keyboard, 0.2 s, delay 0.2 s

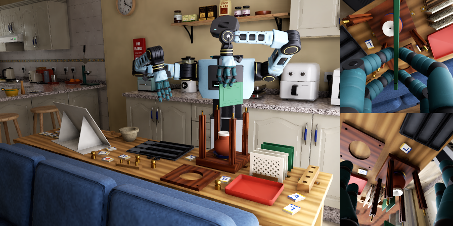R -27 216 1455, 21 98 -2, 10 0 100, 112, tips 19 -66 131, 19 66 131, -19 66 131, -19 -66 131. L 267 153 1404, 1 100 0, 47 0 -88, 0, tips 18 8 131, 19 -9 131, -19 -9 131, -19 8 131. Base. Camera 556, -1 20 98, 100 2 0

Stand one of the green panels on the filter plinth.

L> a29 f6 w15 q8 x1
